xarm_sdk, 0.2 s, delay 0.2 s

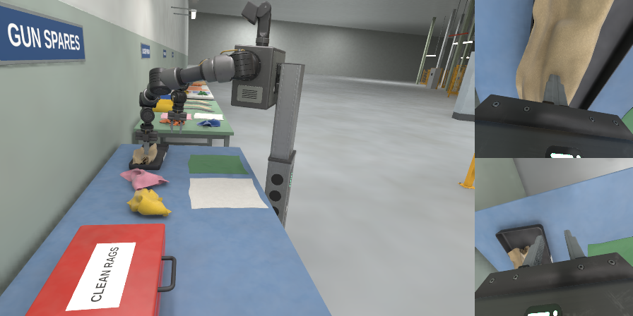R 558 -92 912, 4 6 -100, -90 -43 -7, 41. L 605 154 837, 4 2 -100, -91 -42 -4, 0. Base. Camera -291 1475 1351, 26 -91 -32, -95 -30 7
right.set_servo_cartesian([558.0, -91.8, 912.1, -176.2, 2.0, -64.4])
right.set_gripper_position(317)
left.set_servo_cartesian([604.7, 154.2, 837.5, -177.6, 0.0, -65.1])
left.set_gripper_position(0)
base.move(0.0, 0.0, 0.0)

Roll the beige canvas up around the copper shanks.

right.set_servo_cartesian([558.6, -91.8, 911.9, -176.2, 2.0, -64.4])
left.set_servo_cartesian([588.4, 147.1, 835.6, -177.9, 0.1, -65.1])
left.set_gripper_position(3)
